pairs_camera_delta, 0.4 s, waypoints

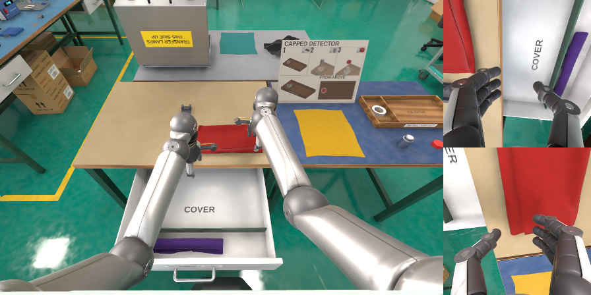R 142 -28 856, -1 54 84, 0 -84 54, 55, tips 0 -38 145, 23 36 147, 0 35 147, -23 36 147. L -110 71 788, 0 58 82, 0 82 -58, 56, tips 0 38 145, 23 -36 147, 0 -36 147, -23 -36 146. Base. Head 0 52. Camera 1523, 0 -62 -79

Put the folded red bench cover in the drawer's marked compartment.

R: position x=+0 y=+3 z=+6 grip=+1 thumb thumb_x=+0 thumb_y=-1 thumb_z=+0 index index_x=+0 index_y=+0 index_z=+0 middle middle_x=+0 middle_y=+0 middle_z=+0 ring ring_x=+0 ring_y=+0 ring_z=+0 | L: position x=+28 y=-89 z=+68 rotation rx=+1.2 ry=-0.1 rz=+0.1 grip=+1 thumb thumb_x=+0 thumb_y=+0 thumb_z=+1 index index_x=+0 index_y=+0 index_z=+0 middle middle_x=+0 middle_y=+0 middle_z=+0 ring ring_x=+0 ring_y=+0 ring_z=+0 | base forward=+0 left=+0 turn_left=+0.0
